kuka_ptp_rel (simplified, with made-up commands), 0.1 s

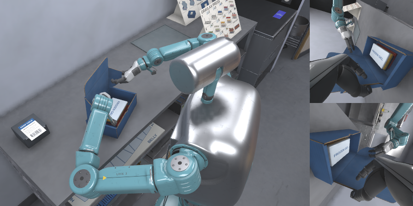R joints 68 73 -72 119 70 -17 -61, 540 -229 172, 88 4 -47, -3 100 3, 39, tips 14 11 124, 21 54 126, 4 76 125. L joints 79 25 -71 106 53 -60 -18, 531 -13 174, 59 3 -81, -7 100 -2, 32, tips 15 -14 124, 21 -49 124, 4 -72 125. Torso joints 328. Base. Camera 14 615 1040, 24 -64 -73, -93 -37 2

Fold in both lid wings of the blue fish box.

R: PTP_REL {A1 0.03, A2 0.07, A3 -0.06, A4 0.04, A5 -0.04, A6 0.06, A7 0.06}
R: GRIP(26.5)
R: SET_thumb({thumb_x 1.0, thumb_y 11.6, thumb_z -1.1})
R: SET_index({index_x -1.0, index_y -3.9, index_z -2.9})
R: SET_middle({middle_x 0.0, middle_y -3.1, middle_z -1.0})
L: PTP_REL {A1 -0.03, A2 -0.13, A3 -0.04, A4 0.04, A5 -0.17, A6 -0.08, A7 0.16}
L: GRIP(0.0)
L: SET_thumb({thumb_x 0.1, thumb_y -3.0, thumb_z 0.0})
L: SET_index({index_x 0.0, index_y 1.5, index_z 0.2})
L: SET_middle({middle_x 0.0, middle_y 1.7, middle_z -0.1})
